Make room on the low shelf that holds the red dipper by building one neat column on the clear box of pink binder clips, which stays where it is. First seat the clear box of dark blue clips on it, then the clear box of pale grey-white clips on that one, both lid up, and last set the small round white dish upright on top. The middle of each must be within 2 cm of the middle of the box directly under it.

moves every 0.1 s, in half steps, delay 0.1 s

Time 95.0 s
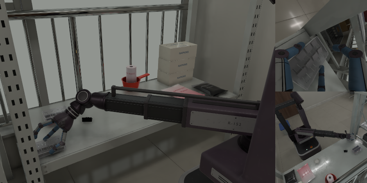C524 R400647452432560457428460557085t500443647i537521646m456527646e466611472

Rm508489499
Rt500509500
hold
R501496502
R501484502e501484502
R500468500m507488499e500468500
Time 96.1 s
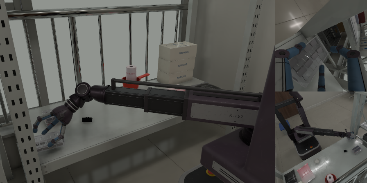C524 R400638452432559457429460557073t500449647i531518645m460522646e466601472

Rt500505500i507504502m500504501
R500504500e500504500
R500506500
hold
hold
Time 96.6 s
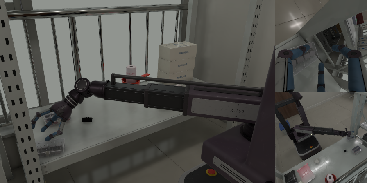C524 R400634452432560457428460557069t500457647i537521647m464521647e466598472

Rm499500500
R500500500500502500500t500497500i502501500m497501500
R500500500500508500500t500492500i507504500m492504500
R501500497500516500500t500487500i512506500m488507500
R502498496500526500500t500484500i515508500m485509500
R504498495500532500500t500482500i516509500m484509500
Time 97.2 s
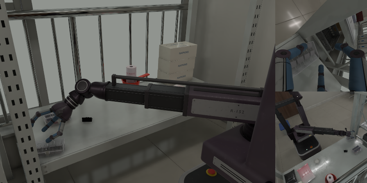C524 R400635452430560461432460561090t500447647i546526647m454526647e467598471

R502498496500536500500t500486500i512507500m488507500
R502500496500536500500
R501500495500532500500i503502499
R501500497500524500500
R502498499500514500500
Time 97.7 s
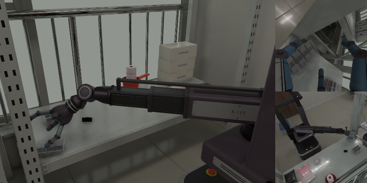C524 R400635451423560479449460576122t500430647i560534647m440534647e472598461

R500498500
R500500500500502500500
hold
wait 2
R500504500
R500518500e500518500
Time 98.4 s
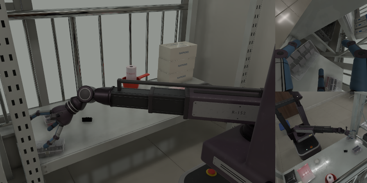C524 R400635451422560482452460578123t500430647i560535646m440535647e473598458

R500536500e500536500
R500552500e499548498
R500560500e499556498
R500556500e502556499
R500542500e502544499
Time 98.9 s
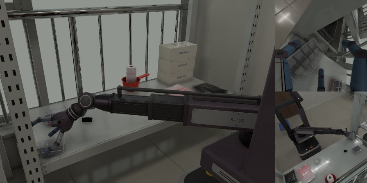C524 R400643451422560483452460578123t500430647i560535646m440535647e473605458

hold
hold
hold
Rt500502500i498499501
Rt500508500i493496501m505497500
Rt500512500i489494500m509495500
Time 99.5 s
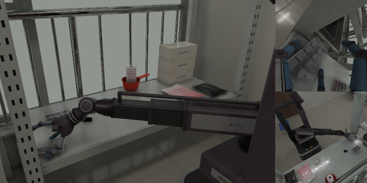C524 R400647451422560482452460578121t500431647i559534647m440534647e473611458

Rt500510500m509495500
Rt500506500i491495500m509495500
Rt500504500i490494500m510495500
Rt500504500i490494500m510494500
Rt500497500i499500500m500500499
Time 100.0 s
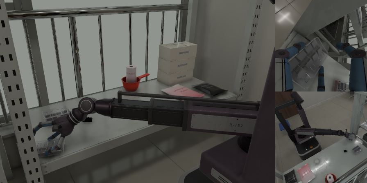C524 R400647451422560482452460578092t500443647i544526647m453528647e473611458

Rt500499500i499499500m502497500
Rt500504500i496497499m505495499
Rt500504500m508495500
Rt500509500i491495499m512493499
Rt500510499i492496499
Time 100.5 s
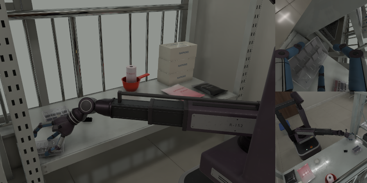C524 R400647451422560482452460578086t500442647i538522646m456527647e473611458

Rt500511499m509492499
Rt500509500m508490499
Rm507488499
hold
R500496500
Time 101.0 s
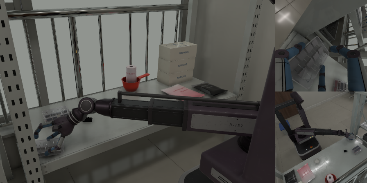C524 R400647451422560482452460578080t500444647i532518645m458528647e473611458

R500484500e500486500
R500468500e500468500
R500450500e503454501
R501440502e504446500
R501438502m507488499e503444501
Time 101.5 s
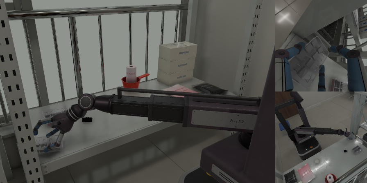C524 R400642451421559482452460578080t500443647i532518645m458528647e473606458

R501448502e500448500
R500468500
hold
hold
hold
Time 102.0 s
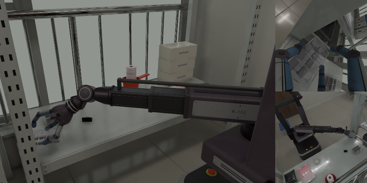C524 R400634452422559482452460578080t500443647i532518645m457527647e473597458

R502488503500500507500
R502474511497498514500
R496464537495494519500
R487464564495490519500
R478474592497486514500m507488499
R472484610498482508500
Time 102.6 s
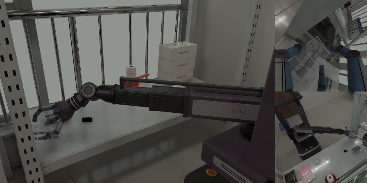C524 R399629456417552479454457578080t500443647i532518645m457527647e475597464

R472494621499482503500
R474498625500480500500
R477498625500482500500
R480500626500482500500
R483500627500482500500
